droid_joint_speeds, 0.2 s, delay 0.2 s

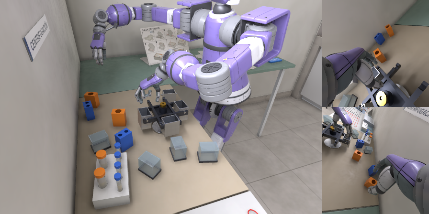R joints 97 86 -87 88 119 -66 -55, 410 -432 251, 0 0 -100, 64 77 0, 51, tips 15 14 124, 24 80 125, 7 80 126, -10 40 66. L joints 90 18 -101 125 37 -78 82, 334 -79 155, 1 2 -100, -85 53 1, 58, tips 15 -10 125, 24 -83 126, 6 -83 126, -10 -41 61. Torso joints 526. Base. Camera 733 610 657, -46 -68 -56, -83 56 0

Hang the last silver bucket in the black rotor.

[0.00, 0.00, 0.00, 0.00, 0.00, 0.00, 0.00, 0.46, 0.000, 0.000, 0.000, 0.000, 0.000, 0.000, 0.000, 0.000, 0.000, 0.000, 0.000, 0.000, 0.02, -0.26, -0.19, -0.02, 0.15, 0.70, -0.87, 0.38, 0.000, 0.000, 0.000, 0.000, 0.000, 0.000, 0.000, 0.000, 0.000, 0.000, 0.000, 0.000, 0.000, 0.000, 0.000, 0.00]
